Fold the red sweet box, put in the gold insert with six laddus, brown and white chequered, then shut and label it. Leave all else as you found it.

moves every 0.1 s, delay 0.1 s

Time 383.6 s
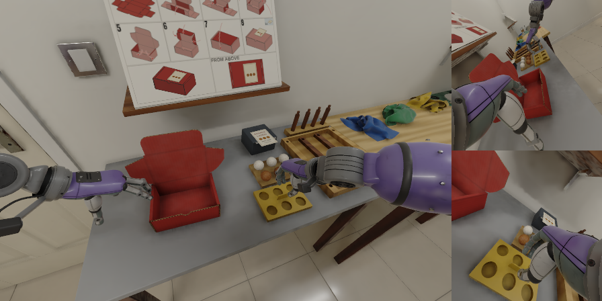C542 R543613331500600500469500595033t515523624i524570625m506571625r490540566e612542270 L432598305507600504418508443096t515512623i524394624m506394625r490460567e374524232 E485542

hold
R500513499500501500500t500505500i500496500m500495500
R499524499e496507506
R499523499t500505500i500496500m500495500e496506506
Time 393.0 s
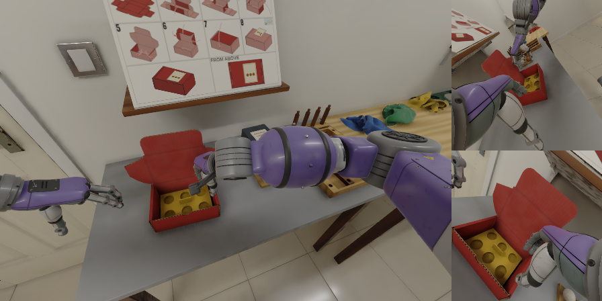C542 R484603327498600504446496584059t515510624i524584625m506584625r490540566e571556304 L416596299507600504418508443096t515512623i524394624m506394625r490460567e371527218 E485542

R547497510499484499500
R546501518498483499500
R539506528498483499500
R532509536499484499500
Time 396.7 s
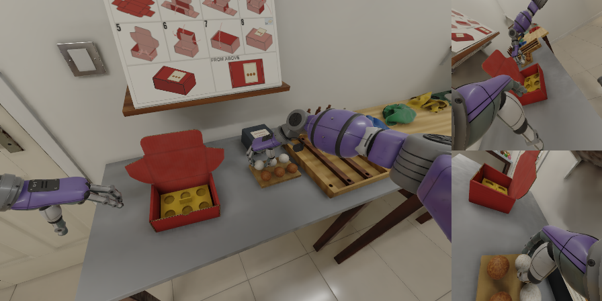C542 R527621365501600500404501528032t515521624i524568626m506569625r490540561e583553298 L416596299507600504418508443096t515512623i524394624m506394625r490460567e372527218 E485542

R488463475499496500500
R482474461498495500500
R480483454497494500500r500501498e516488490
R478485453497493500500
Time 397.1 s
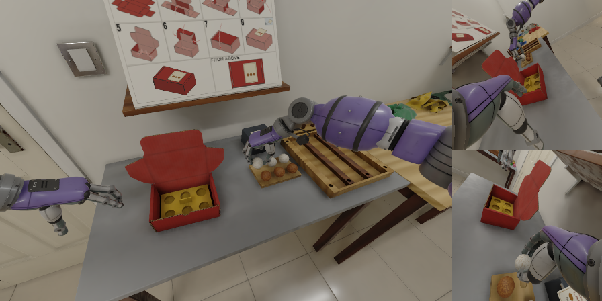C542 R522607353501600499402501522032t515521624i524568626m506569625r490541558e590547295 L416596299507600504418508443096t515512623i524394624m506394625r490460567e372528218 E485542

R476486453496493500500
R472488455496493500500r500501499
R463492465497493500500
R454497475497493501500e477503518
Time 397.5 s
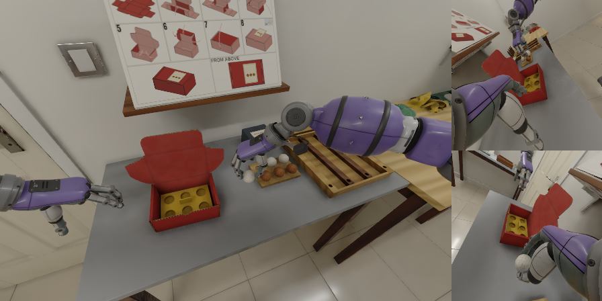C542 R510601333502600495401503512032t515521624i524568626m506569625r490543556e594544293 L416596299507600504418508443096t515512623i524394624m506394625r490460567e371528219 E485542

R449500483497493501500e467504523
R446502487497493500500e461506524
R445502487497493500500e456507523
R447503488497494500500e455506520
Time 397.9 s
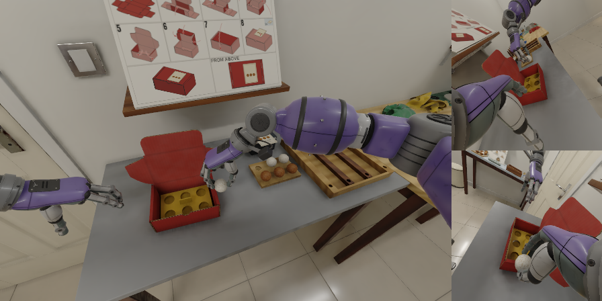C542 R488602326503600491400503501032t515521624i524568626m506569625r490543556e580546302 L416596299507600504418508443096t515512623i524394624m506394625r490460567e372527219 E485542

R447505488498494500500
R452511489498494500500
R467528493
R484542497500498501500
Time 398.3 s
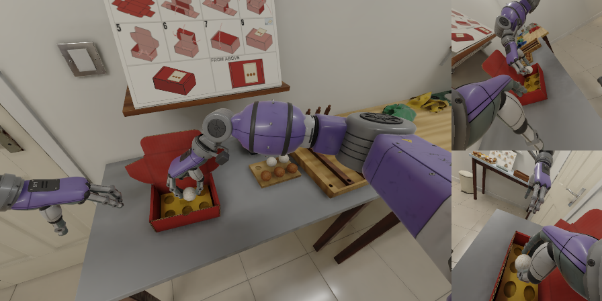C542 R466605321504599487400503492032t515521624i524568626m506569625r490543556e560549309 L416596299507600504418508443096t515512623i524394624m506394625r490460567e372528218 E485542

R496539498e491518496
R500526500
R500515501
R501510500
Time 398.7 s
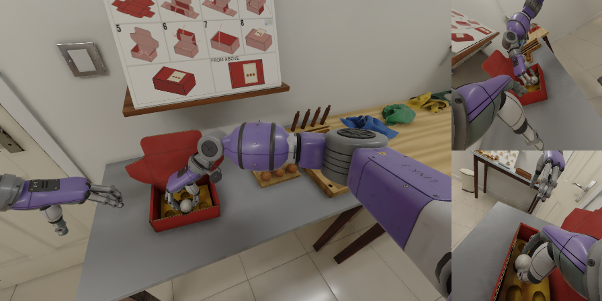C542 R464620320504599487400502491032t515521624i524568626m506569625r490543556e554558308 L416596299507600504418508443096t515512623i524394624m506394625r490460567e372528219 E485542

hold
R501501500
R500500500
hold
Rt500509499i500496499m500496499
Rt500503500i500499500m500499500
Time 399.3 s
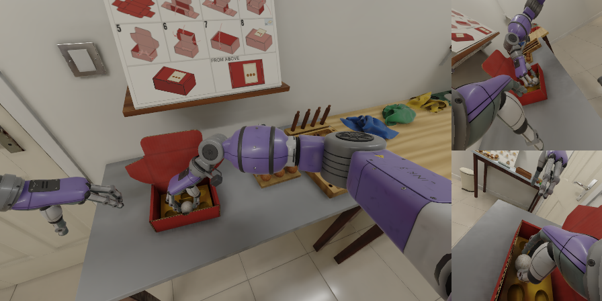C542 R464622320503599487400502491032t515521624i524568626m506569625r490543556e554558308 L416596299507600504418508443096t515512623i524394624m506394625r490460567e372528219 E485542

Rt500499500i500501500m500501500
Rt500499500i500502500m500501500
Rt500498500i500502500m500502500
Rt500498500i500502500m500502500
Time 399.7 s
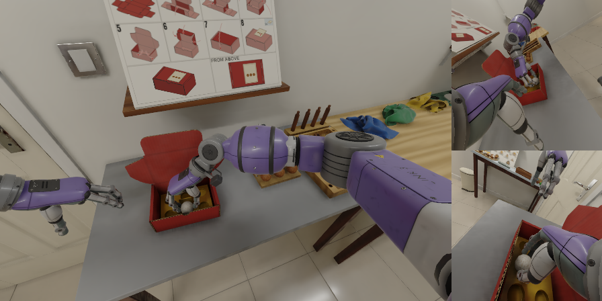C542 R464622320503599487400502491036t515520624i524570626m506571626r490543556e554558308 L416596299507600504418508443096t515512623i524394624m506394625r490460567e372528219 E485542

Rt500497500i500503500m500503500
Rt500499500m500503500
Rt500501500i500504500r500498505
Rt500501500r500499505
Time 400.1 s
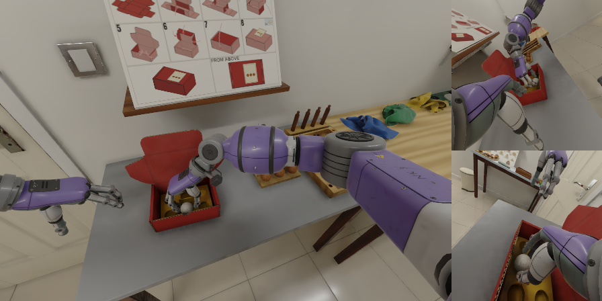C542 R464622320503599487400502491041t515517624i524573626m506574626r490543556e554558308 L416596299507600504418508443096t515512623i524394624m506394625r490460567e372528219 E485542

Ri500501500r500500506
Rr500499505
R500499500r500499505
R500493501r500499503
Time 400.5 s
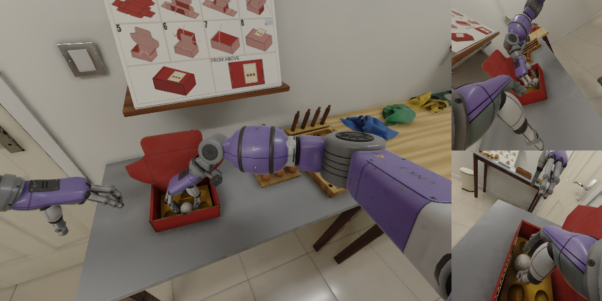C542 R464622320504599487400502491042t515518624i524575626m506575626r490542563e554558308 L416596299507600504418508443096t515512623i524394624m506394625r490460567e372528219 E485542

R499486502
R499478503
R499475503r500500501
R500484502
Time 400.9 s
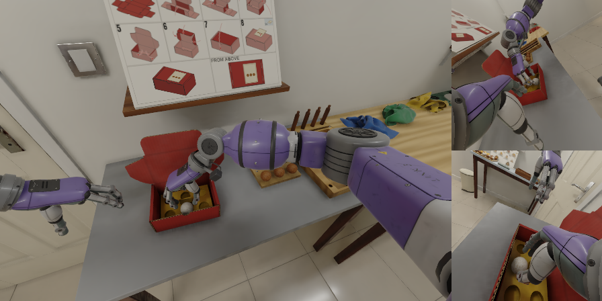C542 R464616321503599487400502491042t515518624i524575626m506575626r490541565e555556308 L416596299507600504418508443096t515512623i524394624m506394625r490460567e372528219 E485542

R500494501
hold
hold
R511487502500502500500t500498500i500502500m500502500
